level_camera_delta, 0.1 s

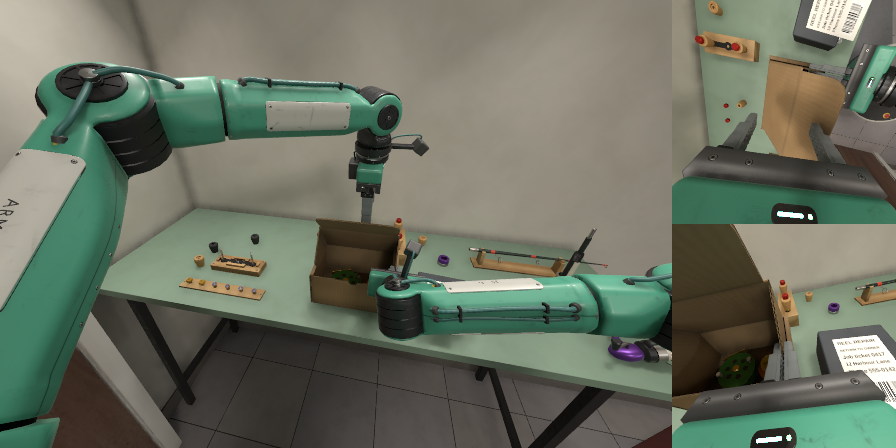R 145 410 469, 19 40 90, 98 1 -21, 3. L 76 264 519, 2 99 15, -19 15 -97, 78. Base. Camera 531, 0 51 86, 100 -1 0

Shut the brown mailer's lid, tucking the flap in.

R500500501500500500501 L495520487500500500501 B500500500
